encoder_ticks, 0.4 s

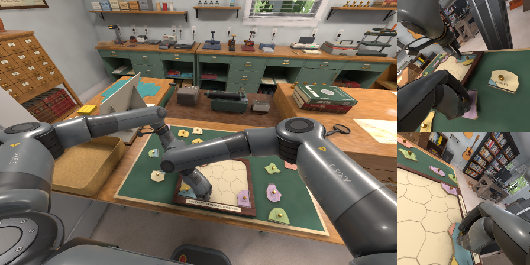R joints 84 15 -93 97 108 -99 -137, 351 33 868, -3 -3 -100, -58 -81 4, 9, tips 17 34 123, 25 61 124, 6 58 125, -14 43 57. L joints 58 65 -70 94 120 -72 -90, 502 206 874, 1 0 -100, 50 87 1, 2, tips 17 -36 123, 24 -57 124, 6 -52 124, -13 -41 58. Torso joints 683. Base. Camera 131 13 1441, 70 11 -71, 15 -99 0
3007,2218,984,3154,3281,924,492,9,17,34,123,25,61,124,6,58,125,-14,43,57,2708,2789,1257,3119,3412,1229,1025,2,17,-36,123,24,-57,124,6,-52,124,-13,-41,58,683,0,0,2048

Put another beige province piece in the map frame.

3022,2263,1020,3199,3320,910,535,28,16,25,123,26,68,124,6,69,125,-13,40,66,2722,2810,1274,3152,3421,1228,1071,0,18,-43,121,24,-52,122,6,-50,123,-13,-43,56,683,0,0,2048
